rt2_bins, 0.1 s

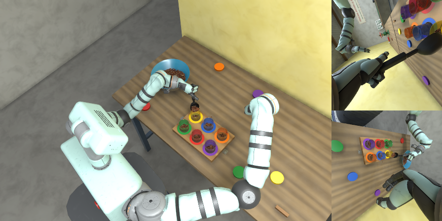R 618 -215 328, 61 -20 -77, -23 88 -41, 26, tips 13 20 104, 17 59 105, 4 59 105. L 605 121 212, 88 -18 -44, 10 97 -21, 0, tips 55 -80 66, 19 -34 51, 4 -35 46. Base. Camera 58 -500 1292, 26 49 -83, 76 -63 -13

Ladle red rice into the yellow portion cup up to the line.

0 128 128 128 128 128 128 173 128 128 128 128 128 128 128 128 128 124 120 130 143 122 126 255 128 128 128 128 128 128 128 128 128 128 128 128
